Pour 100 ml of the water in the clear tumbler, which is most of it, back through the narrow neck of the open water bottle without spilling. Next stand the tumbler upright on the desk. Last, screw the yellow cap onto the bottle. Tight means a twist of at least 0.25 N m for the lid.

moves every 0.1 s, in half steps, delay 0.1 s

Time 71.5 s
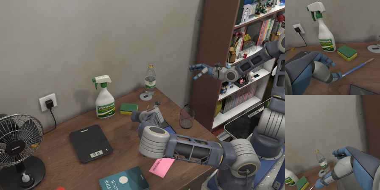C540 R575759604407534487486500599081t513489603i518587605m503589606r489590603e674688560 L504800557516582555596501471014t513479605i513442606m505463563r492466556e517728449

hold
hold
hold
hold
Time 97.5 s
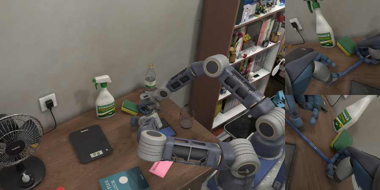C540 R511819586500600500404500528000t514529590i516545591m505538554r492535548e593717561 L503810557517582555596500471012t512478604i513443605m505463562r492466556e516734450

R502482499
R502480499
R500480500
R500482500
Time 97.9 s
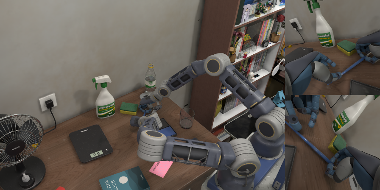C540 R511816586500600500404500528000t514529590i516545591m505538554r492535548e594715560 L503810557517582555596500471012t512478604i513443605m505463562r492466556e516734450

R502486499
R502492499
hold
hold
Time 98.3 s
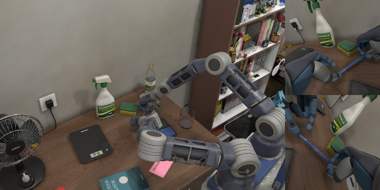C540 R511814586500600500404500528000t514529590i516545591m505538554r492535548e594714560 L503810557517582555596500471012t512478604i513443605m505463562r492466556e516734450

hold
hold
hold
hold
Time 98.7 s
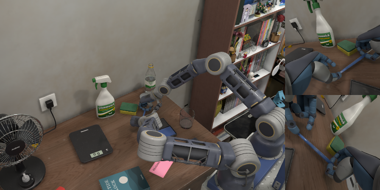C540 R511814586500600500404500528000t514529590i516545591m505538554r492535548e594714560 L503810557517582555596500471012t512478604i513443605m505463562r492466556e516734450

hold
hold
hold
hold
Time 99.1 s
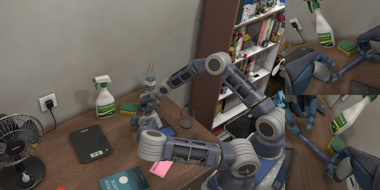C540 R511814586500600500404500528000t514529590i516545591m505538554r492535548e594714560 L503810557517582555596500471012t512478604i513443605m505463562r492466556e516734450

hold
hold
hold
hold
